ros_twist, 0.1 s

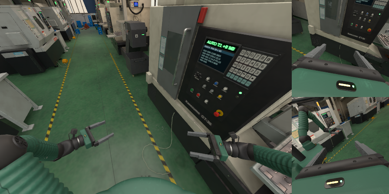R 335 -243 294, 23 96 -17, 95 -26 -17, 110. L 456 256 232, 65 -70 -29, -74 -67 -2, 110. Base. Head 0 42. Camera 119 -2 827, 74 0 -68, 0 -100 0

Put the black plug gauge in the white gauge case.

right_twist: {linear: {x: 0.000, y: 0.000, z: 0.000}, angular: {x: 0.00, y: 0.00, z: 0.00}}
right_gripper: {position: 0.110}
left_twist: {linear: {x: 0.000, y: 0.000, z: 0.000}, angular: {x: 0.00, y: 0.00, z: 0.00}}
left_gripper: {position: 0.110}
cmd_vel: {linear: {x: 0.013, y: 0.207}, angular: {z: 0.63}}
head: {pan: 0.00, tilt: 0.00}
